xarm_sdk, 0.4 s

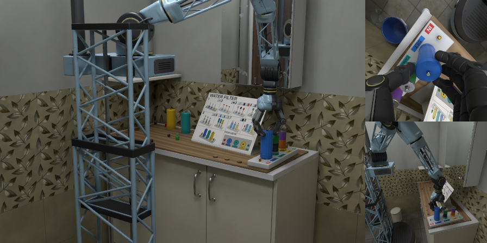R 521 -401 1029, 0 1 -100, -54 84 1, 49, tips 0 -33 175, 30 25 176, 0 39 178, -30 26 176. Base. Camera -1356 -1179 1493, 81 54 -20, 56 -83 0
arm.set_servo_cartesian([521.1, -401.2, 1029.3, 179.5, 0.1, -147.4])
arm.set_gripper_position(274)
arm.move_thumb(0.0, -33.1, 174.9)
arm.move_index(30.3, 25.2, 176.2)
arm.move_middle(0.0, 39.3, 178.3)
arm.move_ring(-30.3, 25.5, 176.2)
base.move(0.0, 0.0, 0.0)

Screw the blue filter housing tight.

arm.set_servo_cartesian([517.7, -402.3, 1028.8, 179.7, -0.5, -193.2])
arm.set_gripper_position(190)
arm.move_thumb(0.0, -17.2, 169.9)
arm.move_index(30.3, 22.5, 175.4)
arm.move_middle(0.0, 19.5, 174.3)
arm.move_ring(-30.3, 21.8, 175.3)
